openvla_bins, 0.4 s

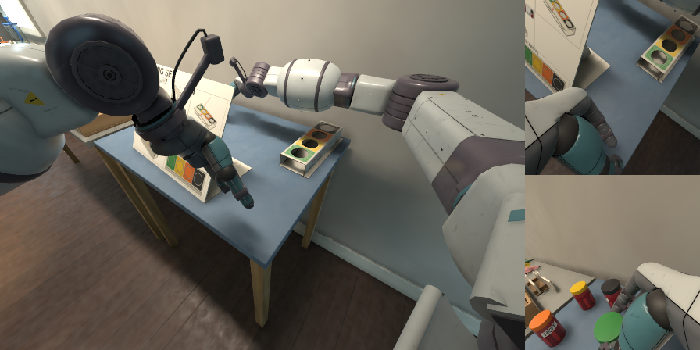R -173 -325 837, -77 38 51, 15 -67 73, 28, tips 21 23 153, 22 87 155, 9 54 81. L -35 39 357, 59 78 21, 23 8 -97, 4, tips 21 -41 153, 24 -76 155, 9 -55 93. Base. Head -40 42. Camera 408, 0 -74 -67

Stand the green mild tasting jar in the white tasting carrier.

144 116 93 128 124 125 29 128 128 128 128 128 128 128 130 127 128 128 128 128 128 128 10 128 128 128 128 128 128 128 128 128 128 128 128 128 128
